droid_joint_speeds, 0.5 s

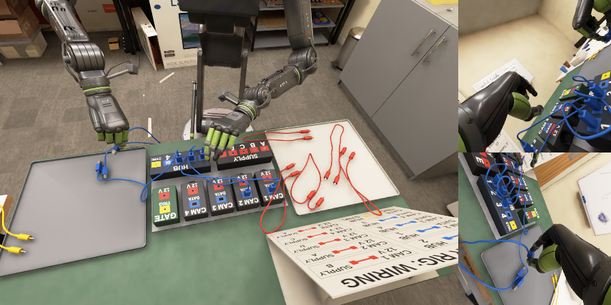R joints 72 51 -86 90 62 -41 -2, 591 -238 125, 22 -19 -96, 72 70 3, 5, tips 14 30 125, 16 55 126, 6 45 63, -10 42 56, -22 41 51. L joints 31 21 -44 88 -4 -15 29, 626 29 146, 70 -28 -65, -50 45 -74, 12, tips 15 -27 124, 15 -66 125, 6 -43 74, -10 -41 66, -21 -39 59. Torso joints 432. Base. Camera 937 68 625, -57 1 -82, -6 100 5

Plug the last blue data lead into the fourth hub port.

[-0.02, -0.12, 0.06, 0.00, -0.25, -0.25, 0.87, 1.00, 0.000, 0.000, 0.000, 0.000, 0.000, 0.000, 0.000, 0.000, 0.000, 0.000, 0.000, 0.000, 0.000, 0.000, 0.000, 0.00, 0.00, 0.00, 0.00, 0.00, 0.00, 0.00, 0.87, 0.000, 0.000, 0.000, 0.000, 0.000, 0.000, 0.000, 0.000, 0.000, 0.000, 0.000, 0.000, 0.000, 0.000, 0.000, 0.001, 0.000, 0.000, 0.000]
